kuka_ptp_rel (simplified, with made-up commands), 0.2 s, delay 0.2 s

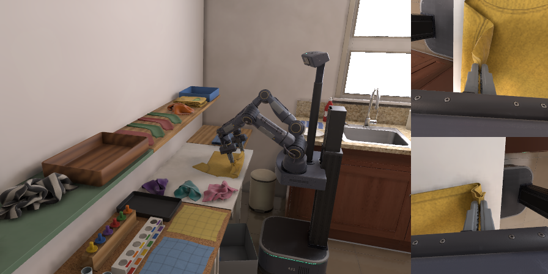R joints 9 49 7 88 -29 66 -76, 456 -240 790, -33 -2 -94, -94 -6 33, 3. L joints -8 59 11 77 -23 71 -54, 478 57 814, -33 -2 -94, 94 6 -33, 3. Torso joints 469. Base. Camera 120 1979 1670, 26 -91 -33, -96 -28 1

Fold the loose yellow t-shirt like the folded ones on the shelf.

R: PTP_REL {A1 0.04, A2 2.03, A3 -0.20, A4 -2.23, A5 0.40, A6 2.16, A7 -0.55}
R: GRIP(3.2)
L: PTP_REL {A1 0.66, A2 4.34, A3 -0.12, A4 -6.33, A5 0.37, A6 3.45, A7 -2.05}
L: GRIP(1.6)
